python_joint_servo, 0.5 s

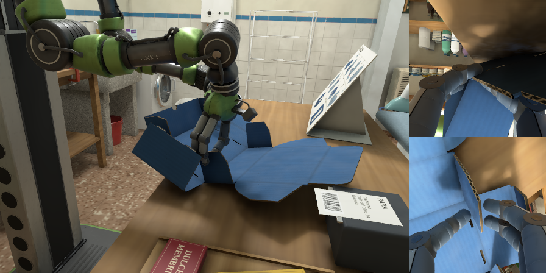R joints -2 21 78 18 -93 120, 578 -212 928, -20 -30 -93, -38 -85 36, 15, tips 0 -17 145, 12 16 147, -12 15 147. L joints 6 1 79 76 -55 162, 513 56 915, -4 -91 -42, 100 -6 2, 6, tips 0 11 145, 12 -3 146, -12 -23 147. Torso joints 740. Base. Camera 715 -779 1206, -23 90 -37, 97 25 3
right.servo_j([-0.033, 0.364, 1.366, 0.317, -1.616, 2.089])
right.gripper.move(0.015)
right.move_thumb(0.000, -0.017, 0.145)
right.move_index(0.012, 0.016, 0.147)
right.move_middle(-0.012, 0.015, 0.147)
left.servo_j([0.113, 0.011, 1.376, 1.321, -0.962, 2.821])
left.gripper.move(0.006)
left.move_thumb(0.000, 0.011, 0.145)
left.move_index(0.012, -0.003, 0.146)
left.move_middle(-0.012, -0.023, 0.147)
torso.move(0.740)
base.move(0.000, 0.000, 0.000)

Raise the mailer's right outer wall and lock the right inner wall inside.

right.servo_j([-0.033, 0.363, 1.368, 0.317, -1.615, 2.089])
right.gripper.move(0.000)
right.move_thumb(0.000, -0.009, 0.146)
right.move_index(0.012, 0.006, 0.147)
right.move_middle(-0.012, 0.005, 0.147)
left.servo_j([0.112, 0.010, 1.379, 1.314, -0.959, 2.830])
left.gripper.move(0.055)
left.move_thumb(0.000, 0.038, 0.144)
left.move_index(0.012, -0.034, 0.145)
left.move_middle(-0.012, -0.039, 0.146)
